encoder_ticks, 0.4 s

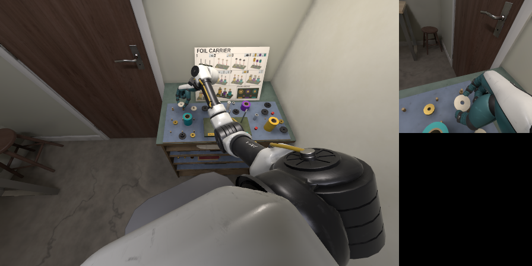R joints 38 10 71 46 -84 -16, 590 -172 97, -20 41 -89, 90 44 0, 18, tips 15 24 124, 15 69 125, 7 44 67, -10 41 60, -21 40 54. Torso joints 404. Base. Camera 59 -33 672, 47 -22 -86, -42 -91 0
2476,2157,2858,2567,1094,1868,18,15,24,124,15,69,125,7,44,67,-10,41,60,-21,40,54,404,0,0,2048

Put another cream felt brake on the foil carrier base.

2405,2295,3051,2745,969,1909,3,15,33,122,16,61,124,7,45,64,-10,42,57,-22,42,51,404,0,0,2048
